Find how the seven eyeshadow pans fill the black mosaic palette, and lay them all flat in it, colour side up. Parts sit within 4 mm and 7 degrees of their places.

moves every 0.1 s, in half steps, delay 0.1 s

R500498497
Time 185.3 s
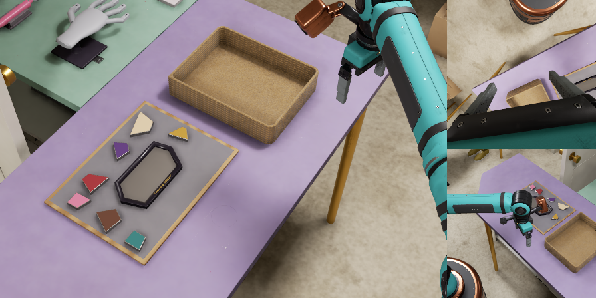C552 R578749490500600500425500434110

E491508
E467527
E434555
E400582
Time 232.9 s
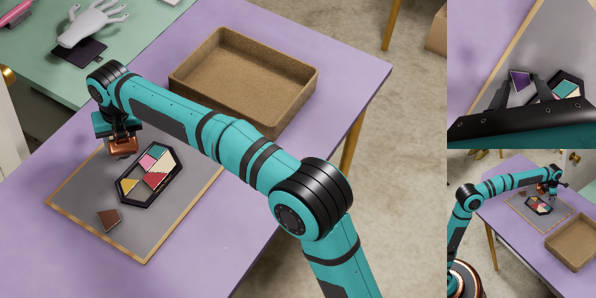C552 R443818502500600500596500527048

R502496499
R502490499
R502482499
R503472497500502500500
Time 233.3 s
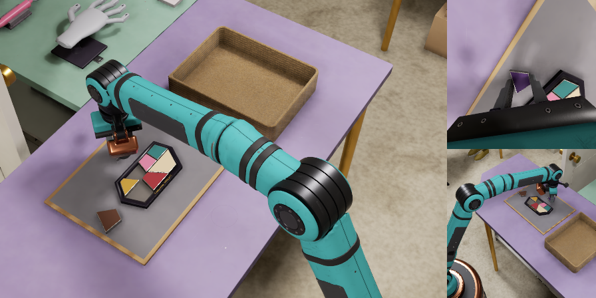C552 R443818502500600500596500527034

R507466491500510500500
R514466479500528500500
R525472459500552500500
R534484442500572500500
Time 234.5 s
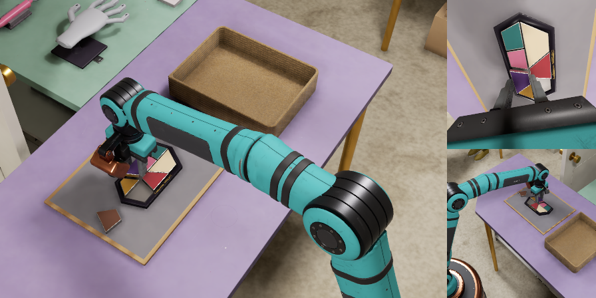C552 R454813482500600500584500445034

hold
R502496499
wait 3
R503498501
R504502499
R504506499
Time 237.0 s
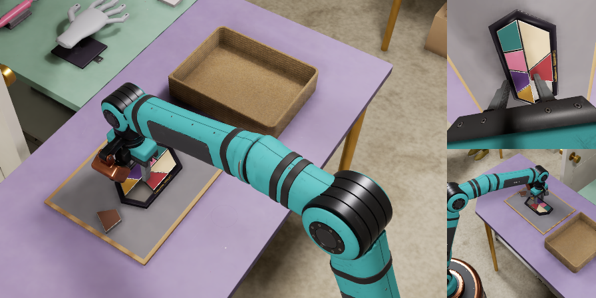C552 R454816482500600500583500445049

R501478497501498502500
R498474489501492502500
R490474473500476500500
R482478452500454500500
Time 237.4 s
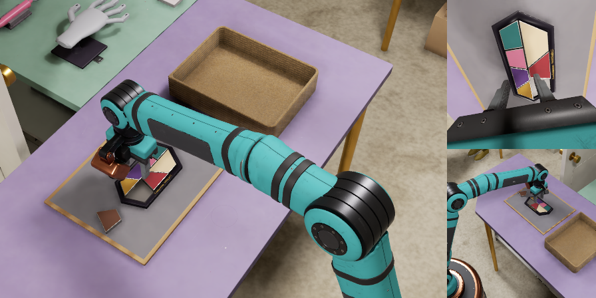C552 R454813481500600500585500447049

R473486433500434500500
R468492418500420500500
R466498412500414500500
R465504411500414500500
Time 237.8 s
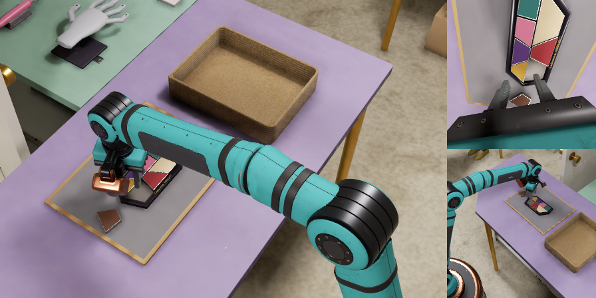C552 R448811468500600500599500489049

R469506419498420500500
R473508431498432500500
R481506450500450500500
R489504471500470500500
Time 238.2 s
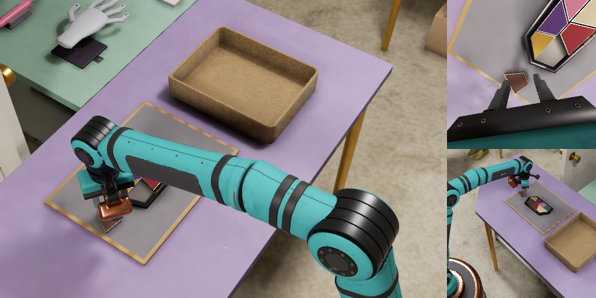C552 R442813454500600500593500538049

R496500485499486502500
hold
hold
R503496499500500500500
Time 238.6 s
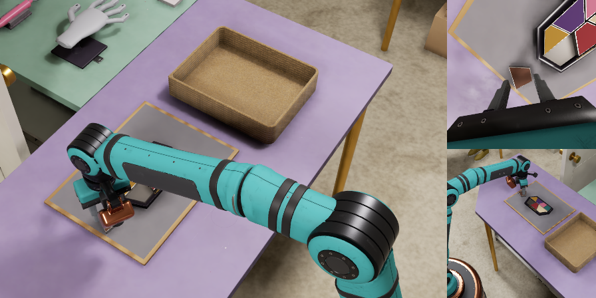C552 R441813451500600500589500546049

hold
hold
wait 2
R502506501500500500510
R503514499
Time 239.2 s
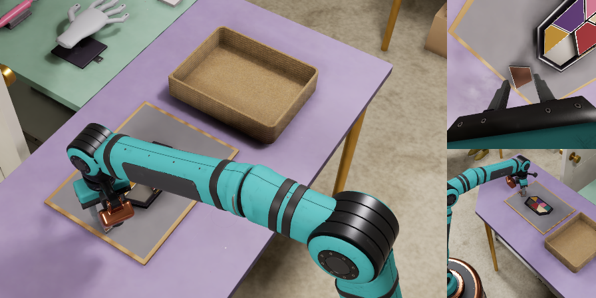C552 R441813451500600500588500547049

R503522499
R503520499
R503514499
R502508501
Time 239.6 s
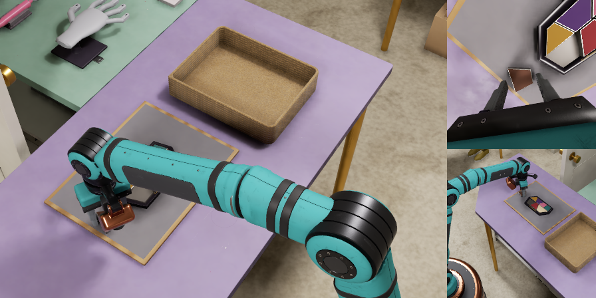C552 R441817451500600500588500547059

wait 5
R503498499500500500481
hold
hold
hold
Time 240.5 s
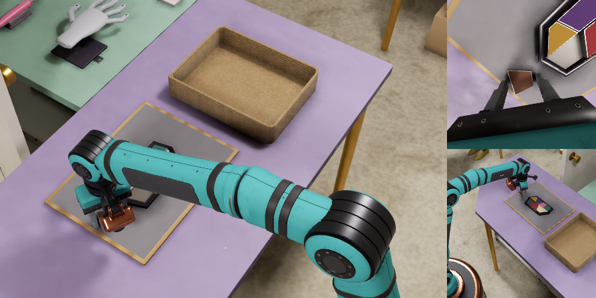C552 R441819451500600500588500547059

hold
hold
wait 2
R503490499
R503482499
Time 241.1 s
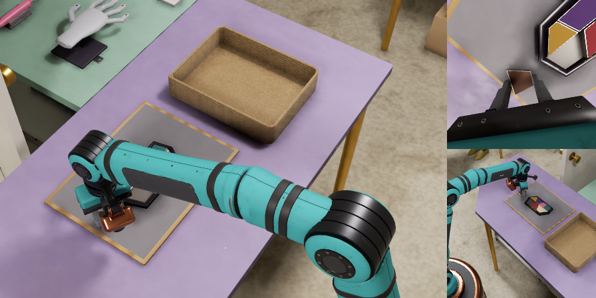C552 R441819451500600500588500547044

R504472502500504500500
R506466506500508500500
R515466515500524500500
R527472527500546500500
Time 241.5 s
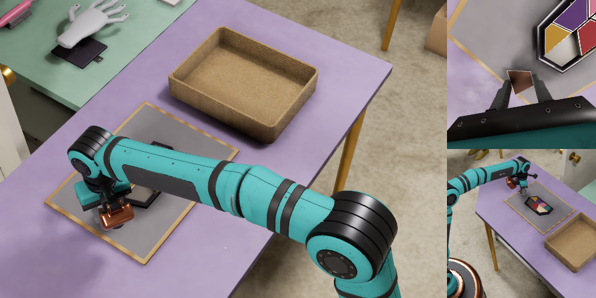C552 R441815452500600500590500545044

R539482539499566502500
R545492547499578502500
R550498550500584500500
R550502550500586500500
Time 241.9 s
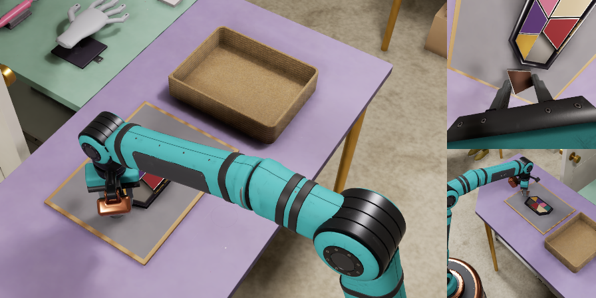C552 R447811458500600500600500508044

R547504547502580500500
R539506539502568500500
R529506528500550500500
R518502516500530500500
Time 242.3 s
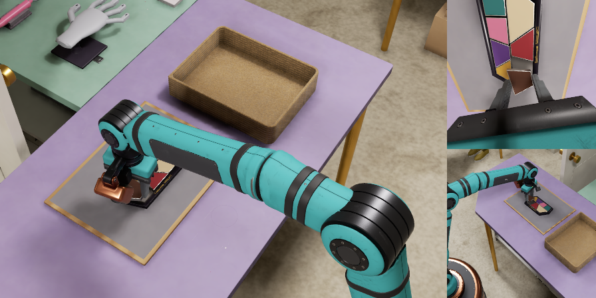C552 R455812467500600500590500457044

R509500508500514500500
hold
R503498501500502500500
hold
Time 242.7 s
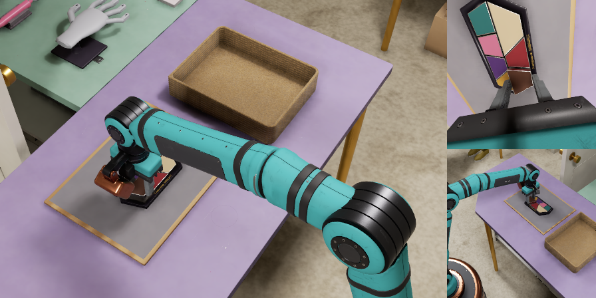C552 R457813469500600500583500445044

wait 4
R502498499
R501502497
R501504497
R501508497
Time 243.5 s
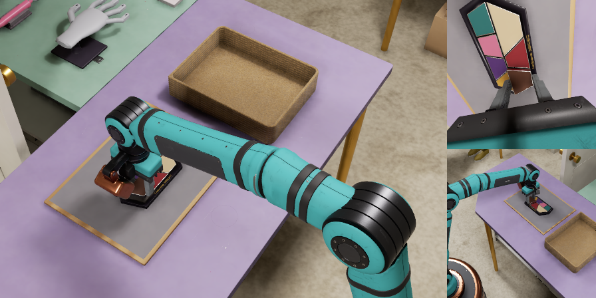C552 R457813469500600500583500445044

R502508499
R502510499
R503506501
R503504501
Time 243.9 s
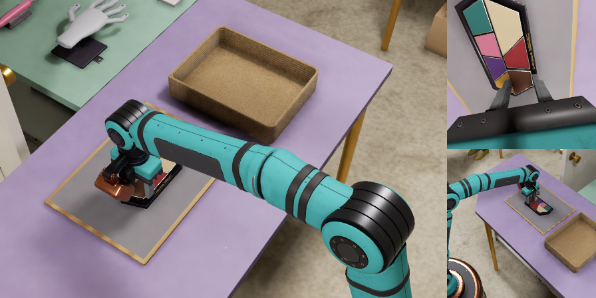C552 R457816469500600500583500445044

hold
R502498499
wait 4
R502498499500500500515
hold
hold
hold
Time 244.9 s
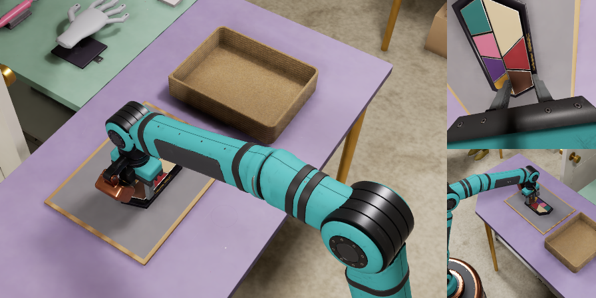C552 R457817469500600500583500445044

hold
hold
R503492501
R503486501
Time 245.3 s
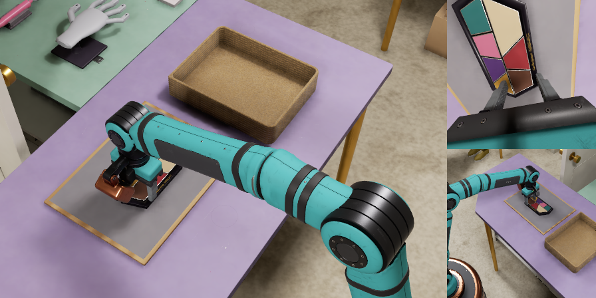C552 R457817469500600500583500445059

R502474503
R503458508
R506440516
R509420521
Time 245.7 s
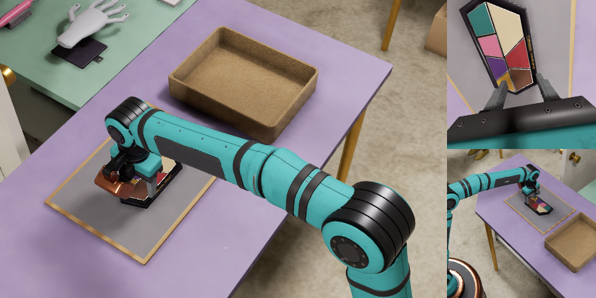C552 R457812470500600500583500445059

R508412523
R507414522
R506428520
R507446514
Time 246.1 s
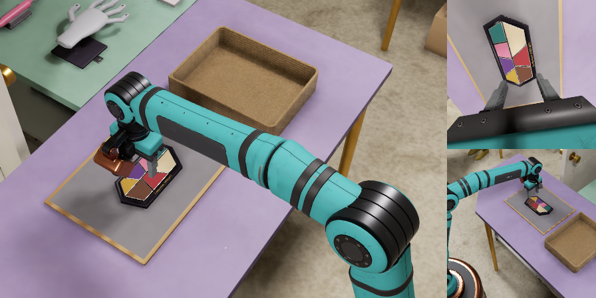C552 R459797474500600500583500445059

R506466508
hold
hold
hold
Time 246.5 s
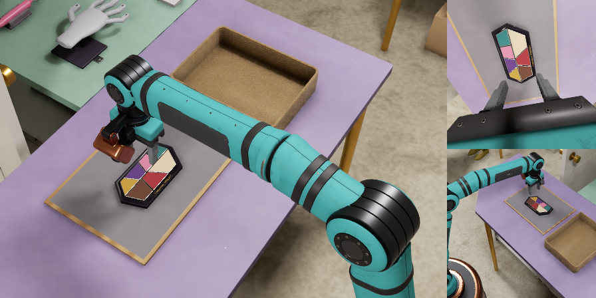C552 R459790476500600500583500445059

hold
hold
hold
hold
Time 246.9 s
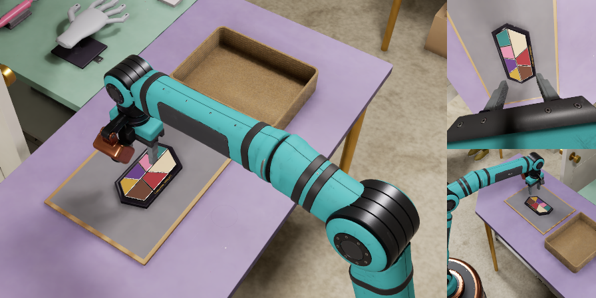C552 R459790476500600500583500445059

hold
hold
hold
hold
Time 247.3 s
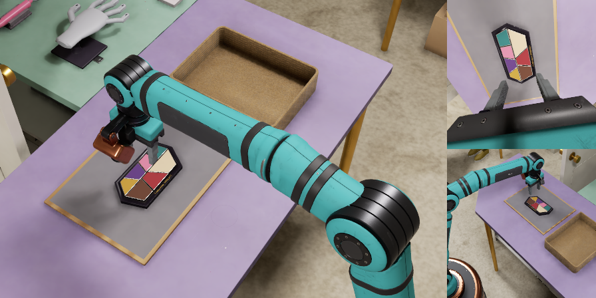C552 R459790476500600500583500445059

done
